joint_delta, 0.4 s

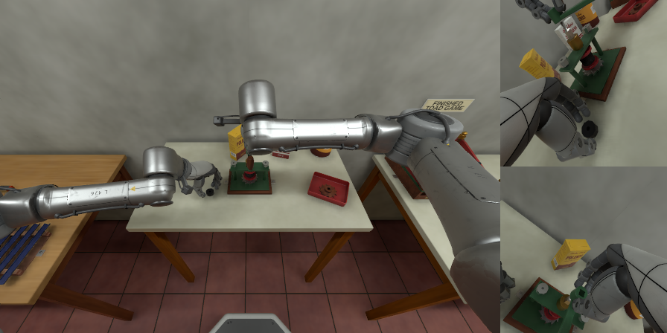R joints 75 36 -69 119 47 -96 92, 610 1 938, -2 -1 -100, 100 2 -2, 16, tips 16 33 134, 27 65 135, 7 65 135, -11 47 60. L joints 46 60 -68 128 38 -56 46, 553 144 792, 0 0 -100, -77 64 0, 36, tips 14 -24 134, 26 -77 135, 7 -76 135, -11 -44 71. Torso joints 643. Base. Head 0 46. Camera 136 1 1342, 69 0 -72, 0 -100 0

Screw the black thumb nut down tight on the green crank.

R491496493494496504497485t497521493i498490497m500492497r500500500 L495498493487503521475490t500495500i500506500m500508500r500500500 B500500500
